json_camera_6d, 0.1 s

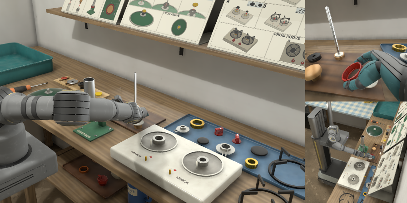R -79 65 1338, -44 33 83, 82 -23 53, 55, tips 13 6 105, 18 74 106, 3 74 105. Base. Camera 1499, 2 -90 -43
{"arm": {"position": [-0.079, 0.065, 1.338], "rotation": [-0.366, -0.915, 0.171, 0.819, -0.229, 0.527], "gripper": 0.055, "thumb": [0.013, 0.006, 0.105], "index": [0.018, 0.074, 0.106], "middle": [0.003, 0.074, 0.105]}, "base": [0.000, 0.000, 0.000]}

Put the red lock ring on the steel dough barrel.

{"arm": {"position": [-0.079, 0.057, 1.334], "rotation": [-0.365, -0.915, 0.171, 0.819, -0.229, 0.527], "gripper": 0.039, "thumb": [0.015, 0.037, 0.099], "index": [0.018, 0.055, 0.104], "middle": [0.003, 0.062, 0.103]}, "base": [0.000, 0.000, 0.000]}
